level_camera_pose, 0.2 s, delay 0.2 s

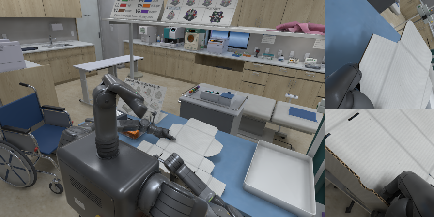R 95 790 705, -8 99 -12, 48 14 87, 0, tips 15 36 123, 20 49 124, 6 48 124, -11 46 120, -28 49 110. L 114 703 981, 76 12 -64, -53 -47 -71, 39, tips 16 -22 124, 21 -75 125, 4 -77 125, -13 -77 122, -28 -80 109. Base. Camera 788, 2 45 89, 100 -4 0
R524697426492599488548514587000t500500500i500500500m500500500r500500500l500500500 L528676495576512436447453429039t500500500i500500500m500500500r500500500l500500500 B500500500

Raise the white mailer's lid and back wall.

R523696426477591465543542580000t502531485i499481490m499495496r499500500 L527675493575512435445457428045t499506501i500499500
